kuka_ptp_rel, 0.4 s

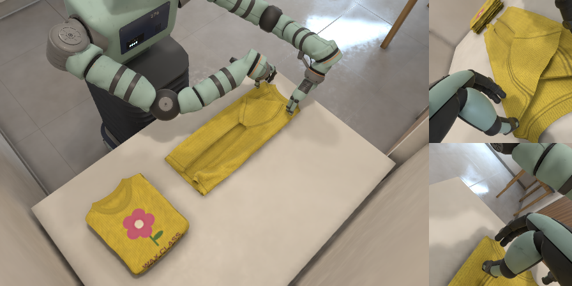R joints 85 -3 -56 67 87 -75 10, 435 257 45, -1 1 -100, 3 100 1, 35, tips 12 15 104, 18 63 105, 4 63 105. L joints 53 48 -14 80 120 -110 -21, 574 263 42, -1 0 -100, -18 98 0, 36, tips 13 -15 104, 17 -63 105, 4 -64 105. Torso joints 156. Base. Camera 861 -428 996, -33 36 -87, 69 73 4

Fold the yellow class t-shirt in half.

R: PTP_REL {A1 -0.46, A2 -0.12, A3 -0.23, A4 -0.30, A5 -0.37, A6 0.47, A7 -0.51}
R: GRIP(35.9)
L: PTP_REL {A1 0.11, A2 -0.43, A3 -0.16, A4 -0.91, A5 0.24, A6 -0.43, A7 -1.25}
L: GRIP(35.9)
